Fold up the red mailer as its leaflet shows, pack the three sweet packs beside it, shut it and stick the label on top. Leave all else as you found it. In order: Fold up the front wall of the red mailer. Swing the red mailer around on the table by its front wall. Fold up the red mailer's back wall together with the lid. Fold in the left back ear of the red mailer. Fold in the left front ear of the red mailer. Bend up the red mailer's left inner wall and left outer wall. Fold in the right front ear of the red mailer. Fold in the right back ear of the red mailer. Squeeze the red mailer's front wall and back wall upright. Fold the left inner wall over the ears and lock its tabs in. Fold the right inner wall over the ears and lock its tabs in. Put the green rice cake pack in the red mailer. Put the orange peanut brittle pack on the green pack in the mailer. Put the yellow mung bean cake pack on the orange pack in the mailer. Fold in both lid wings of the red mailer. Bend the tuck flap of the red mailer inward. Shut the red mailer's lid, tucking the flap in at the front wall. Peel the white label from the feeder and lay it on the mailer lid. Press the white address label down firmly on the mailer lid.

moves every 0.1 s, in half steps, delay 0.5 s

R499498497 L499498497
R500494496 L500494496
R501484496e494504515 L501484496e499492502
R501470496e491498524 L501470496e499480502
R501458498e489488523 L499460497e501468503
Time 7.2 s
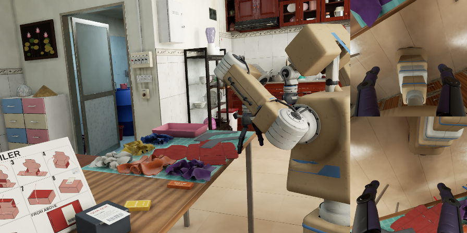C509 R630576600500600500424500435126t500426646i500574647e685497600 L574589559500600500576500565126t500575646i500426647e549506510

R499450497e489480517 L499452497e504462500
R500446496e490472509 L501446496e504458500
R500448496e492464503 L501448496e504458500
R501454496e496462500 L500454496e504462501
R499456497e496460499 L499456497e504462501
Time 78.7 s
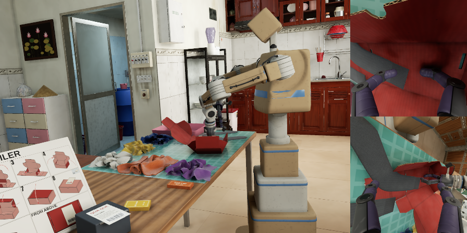C509 R565591729497576435482436425126t500426646i500574646e612519801 L545620681505594534486535407044t500530630i500469631e551532608

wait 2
Rt500506503i500497502 Lt500505502
Rt500534510i500482507
Rt500566508i500458510
Rt500590492i500447508 Lt500504502
Rt500584474i500452503
Rt500553475i500469499 Lt500503502
Ri500482498
Rt500512492i500487499
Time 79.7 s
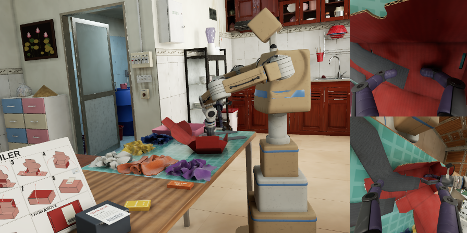C509 R565591728497576435482436425105t500444653i500566650e612519801 L545620681505594534486535407045t500531630i500469631e551532608

Rt500506494i500475491 Lt500503502
Rt500491499i500474474
Rt500479503i500477458 Lt500503502
Rt500480502i500486456
Rt500485503i500488465
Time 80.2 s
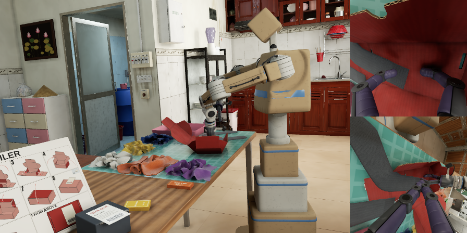C509 R565591728497576435482436425000t500523643i500532658e612519801 L545620681505594534485535407044t500531630i500469631e551532608

Rt500493500i500500486 Lt500503502
Ri500502497
Rt500498501i500500497 Lt500502502
R504512495501500496500
R509538493505500487500i500499498
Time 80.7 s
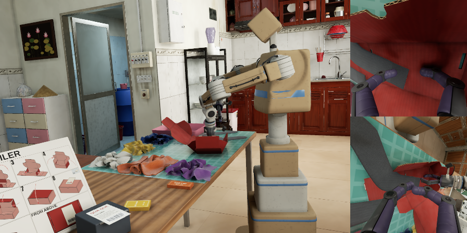C509 R565591728497576435482436425000t500501645i500511614e612519801 L545620681505594534485535407044t500530630i500469631e551532608

R521566491505500481500
R533586492503500486500
R539590487502500494500t500501501i500499499
R534578479503500499500
R519552467t500501500
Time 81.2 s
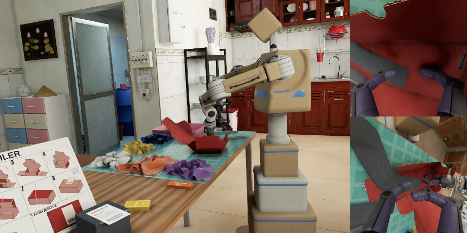C509 R566595728500577437480438424000t500499646i500513609e610521800 L545620681505594534485534407044t500530631i500469631e551532608

R498520454
R479496460497500501500
R463482484491502501500 Lt500503502
R454478497490502503500e482490491
R448480495492502503500
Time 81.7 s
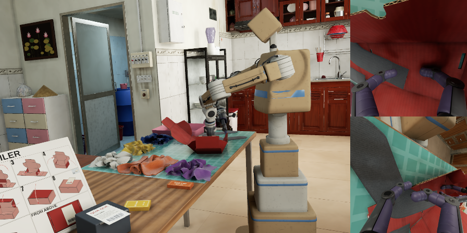C509 R574616723506578438476441423000t500500646i500512608e606531796 L545620681505594534485534407044t500530631i500469631e551532608

R447484482504500501500t500501500
R455488467519498496500
R464490454532494495500
R476494446538492496500t500502499
R488498442538492496500
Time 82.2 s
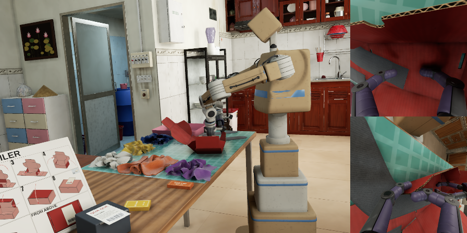C509 R565613719505575434476437426000t500499646i500511608e602532793 L545620681505594534486534407044t500530631i500469631e551532608

R501502442534494496500t500502499
R515506446529496496500
R528510451525496497500
R522494466518496498500
R499464485
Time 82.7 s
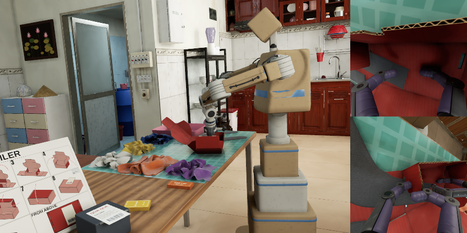C509 R556612709510587451477454414000t500499646i500511608e586529780 L545620681505594534486534407044t500530631i500469631e551532608

R478438502
R466424510497500501500e493448506
R456432530493500508500e505450530
R450456558485500518500t500499500
R444474583477500525500
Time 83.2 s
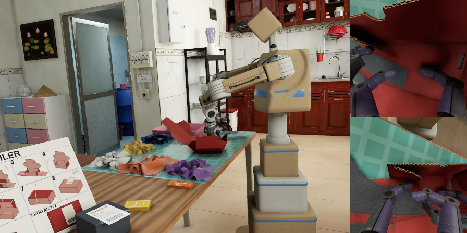C509 R558610698514595471480474405000t500501646i500511608e574525762 L545620681505594534485535407044t500530631i500469631e551532608

R441486597473500530500 Lt500504502
R439498601472502532500
R436506597472502532500
R438528583478500528500
R441560558486500520500
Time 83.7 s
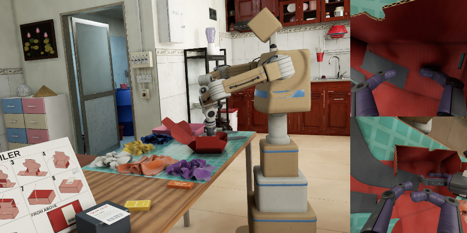C509 R546596710503592462483463409000t500500646i500511608e579517774 L545620681505594534485535407043t500530631i500469631e551532608

R449580527492502510500
R457580500
R470560488501502503500
R487528489
hold
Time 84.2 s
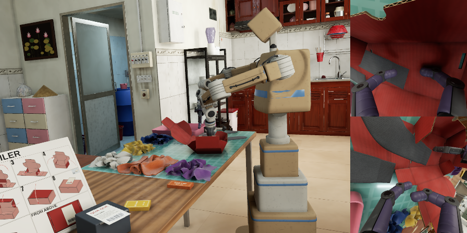C509 R530600731482581444495442418000t500500646i500511608e591521788 L545620681505594534485534407044t500531631i500469631e551532608

hold
hold
R503496471500500500500
R506492451498500499500
R522482459494498500500
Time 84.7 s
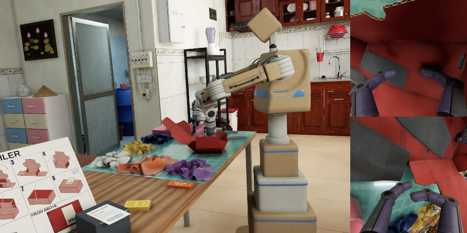C509 R522615733479579442496440420000t500500646i500511608e586531779 L545620681505594534485534407044t500530631i500469631e551532608

R540476481491498501500
R551476484490498503500e538496541
R554484476e531498531
R549490463507502498500e513492516
R540494451521504495500t500501500e488492493
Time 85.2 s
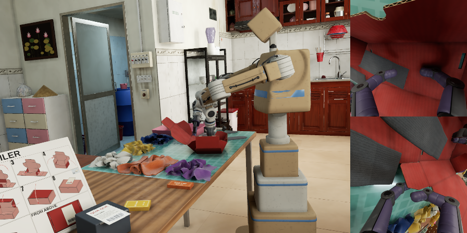C509 R523614726480578441496439421000t500500646i500511608e586532779 L545620681505594534485535407044t500530631i500469631e551532608

R523496442533504493500
R508496436537504493500
R492500439536504495500
R479506443532504495500t500501500
R468512451529504496500 Lt500503502
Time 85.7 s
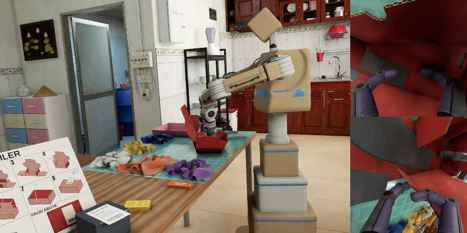C509 R536610719479580444495441419000t500499646i500511608e592530786 L545620681505594534485534407044t500531631i500469631e551532608

R468512462525504497500
R490482477516502498500t500501500
R518448488 Lt500503501
R534426496499498502500
R540420501497494503500e508456535
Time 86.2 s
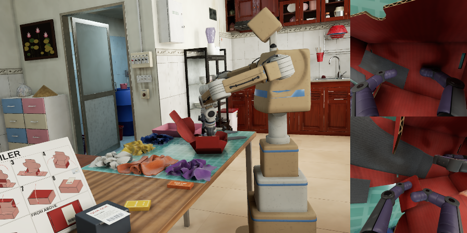C509 R534612706482593468490466407000t500500646i500511608e579528771 L545620681505594534485535407044t500530631i500469631e551532608

R542438519493476506500 Lt500503502
R539458537487456512500t500499500
R535476552481446516500
R533488558480440518500
R531492557479438520500
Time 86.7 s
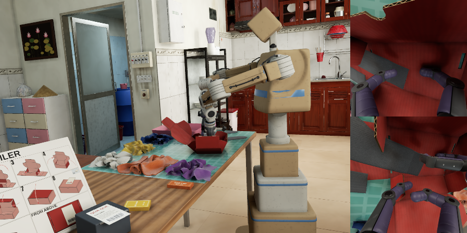C509 R535602702482595476490473404000t500501646i500511608e574522763 L545620681505594534485535407044t500530630i500469631e551532608

R526496553481440521500
R522502549484440526500
R516510541485442533500
R508516533489446539500
R504520529490448543500
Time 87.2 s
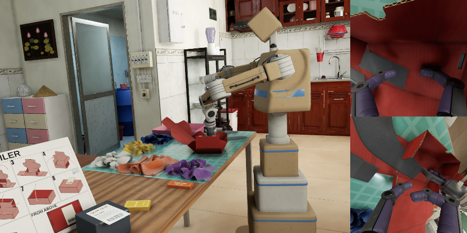C509 R546594715485587453539462416000t500500646i500511608e590519787 L545620681505594534485534407044t500530631i500469631e551532608

R503524525491450544500
R501524524492452542500
R501520520494460536500e504504501
R501514513495470528500
R502506507498484516500
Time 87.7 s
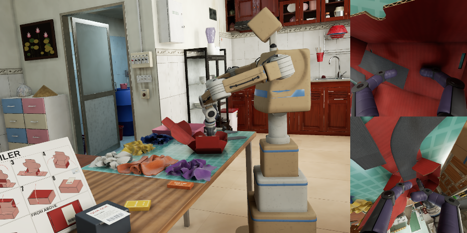C509 R549597725488576437585474453000t500500646i500511608e602522796 L545620681505594534485535407044t500530631i500469631e551532608

hold
hold
R501496498500500500500
hold
hold
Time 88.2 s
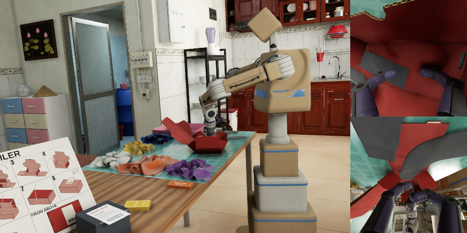C509 R549602730489570429599499483000t500500646i500511608e604523796 L545620681505594534485534407044t500530631i500469631e551532608

Rt500499500i500500501
Rt500484505i500506513
Rt500456506i500533532
Rt500420492i500570528
Rt500422480i500580509
Rt500446478i500559492
Rt500474484
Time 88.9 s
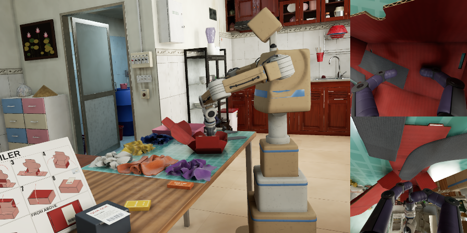C509 R549602730489570429599500484000t500497647i500512611e604523796 L545620681505594534485534407044t500530631i500469631e551532608

Rt500488491i500512492
hold
R501500496t500497497
R499516485
R497536469497500501500
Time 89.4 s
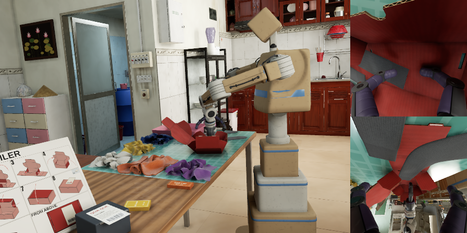C509 R549602730489570429599500484126t500407633i500594634e604523796 L545620681505594534485534407044t500530631i500469631e551532608

R494556450496500500500
R491570441496500500500
R492564439
R494544444499502502500
R494522450499502502500
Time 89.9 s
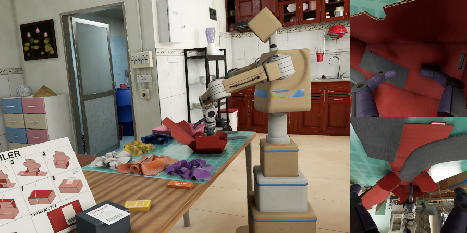C509 R549606727489569428599500484126t500399626i500602629e602526795 L545620681505594534485535407044t500530631i500469631e551532608

R496506455
R495500457
R495498457t500504504i500496503
R498498473t500505505i500494504
R501492487t500502502i500497503 Lt500502502
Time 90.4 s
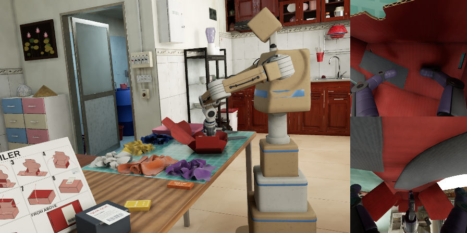C509 R546619714489567427599499484126t500399626i500602629e596536786 L545620681505594534486534407044t500530631i500469631e551532608

R502488494t500505503i500489508
R501486496t500510506i500481512
R501484496t500511507i500478513
R501482496t500512507i500479511
R501484498t500516509i500477509 Lt500501502
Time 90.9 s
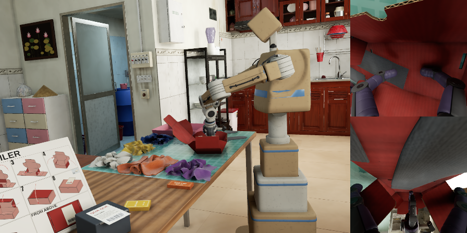C509 R545620706489567426599499484126t500401629i500600630e592539782 L545620681505594534485534407045t500531631i500469631e551532608

R501484498t500515509i500481507
R501484496t500512507i500484505
R503484499t500520510i500475509 Lt500501501
R503486499t500520508i500475508
R503486499t500519508i500474508
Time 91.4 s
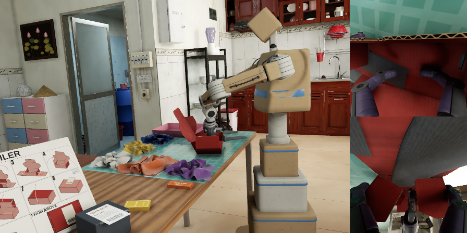C509 R546617707489567426599500484126t500414637i500581641e593537784 L545620681505594534485534407044t500531631i500469631e551532608

R501484496t500518506i500473507 Lt500501502
R501486496
R503488497
L505514498
hold
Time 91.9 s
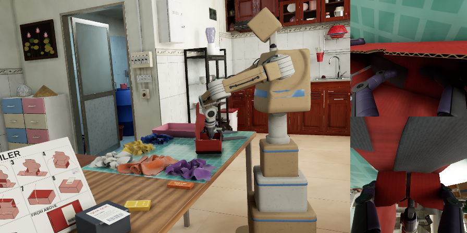C509 R546615707488567427599500484126t500426645i500572646e594536785 L545620681505594534485534407044t500530631i500469631e551532608

R503494499 Lt500502502
hold
R503496499
R503500499
R503504499
R503502499
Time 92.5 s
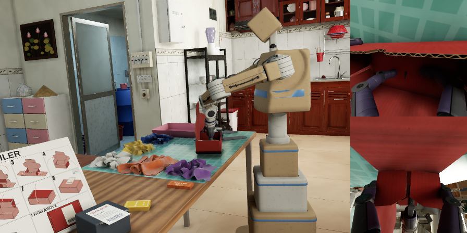C509 R546613708487567427599501484126t500425645i500572647e595535786 L545619680505594534485534407043t500530631i500469631e551531608

hold
hold
L505484498
Rt500518505i500471506 L505452498t500502502
L501412498t500501499
L502390494t500499498e484438481
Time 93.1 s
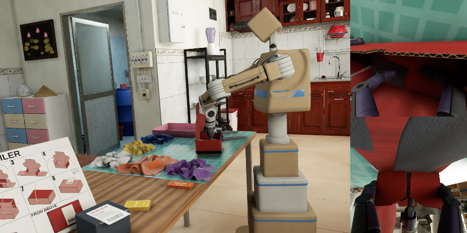C509 R547615708487567427599501484126t500425645i500572647e595536786 L545620681505594534485534407044t500530631i500469631e551532608

L501380487e485426477
L499386474e490430466
R503498499e493496497 L496410445503500497500t500500499e495448440
L494434412
L489460391503502497500
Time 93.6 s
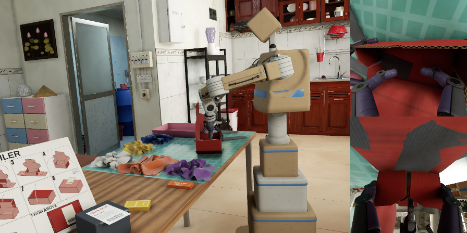C509 R546614708488567426599500484126t500425645i500572646e595536786 L545604680505593537485537408045t500532632i500469631e548523603

L488478382503502497500
L489490380503500497500
L489496380503500499500
L487510383
L488522388501500498500e545504419
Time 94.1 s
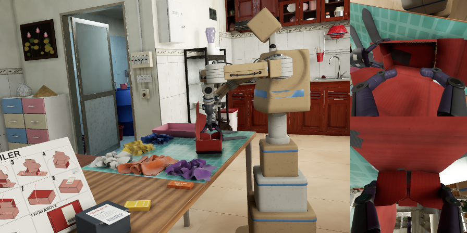C509 R547614708488567427599500484126t500426645i500572646e594535786 L543583664506592539486540409045t500531630i500469631e548511584

L490528406
L492524428
Rt500516505i500470506 L497514463
hold
L503498499
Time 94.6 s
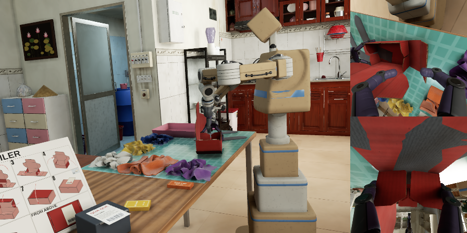C509 R547614708488567427599500484126t500426645i500572646e594535786 L539585633507591542486542410045t500531630i500469631e558512556

hold
L503502499
Rt500514504i500473506 L503528497
Ri500474506 L502556494
Rt500513504i500475506 L503576493
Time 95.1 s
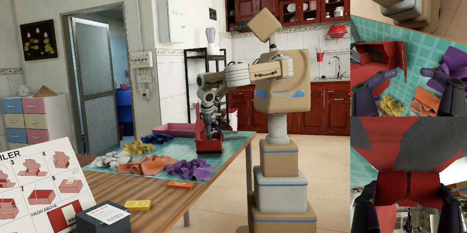C509 R547614708488567427599500484126t500425645i500572647e594535786 L538588624507591542486542410045t500531630i500469631e562513550

Ri500476506 L504584491
Rt500512504 L507578494
L507560503501498503500
Ri500477506 L509522521
L510482536
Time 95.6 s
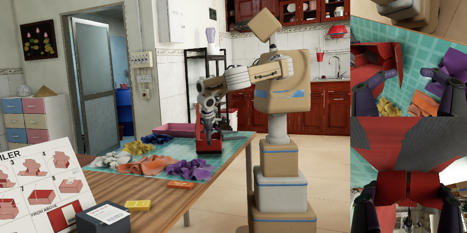C509 R547614708488567427599500484126t500425645i500572647e594535786 L538599623507591542486542410045t500531630i500469631e562519551

L508464546e476482527
L507466548e475484531
L509468549i500499500
L509472549
L510478551i500499501
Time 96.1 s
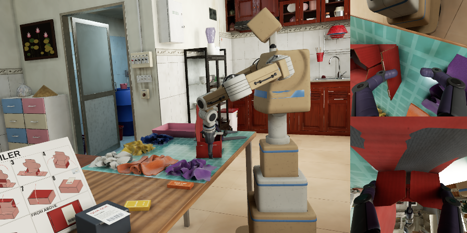C509 R547614708488567427599500484126t500424645i500572647e594535786 L539611624506590542487543411044t500531630i500470630e563526553

L511484554i500499501
L511488556497500501500
L509492555496500500500
L511494556491500501500
L510498557489500502500
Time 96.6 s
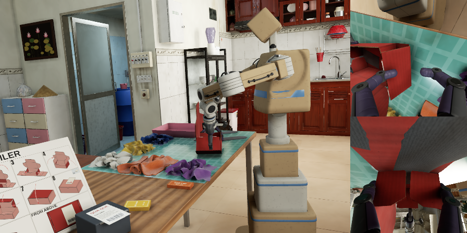C509 R547614708488567427599500484126t500424645i500572647e594535786 L541603639506591542487542410045t500531630i500470630e556523561

L510502557486500503500
L509508553483500504500i500499500
L503514536474500511500
L497522518467500517500
L492528510470498523500t500503504e501490597
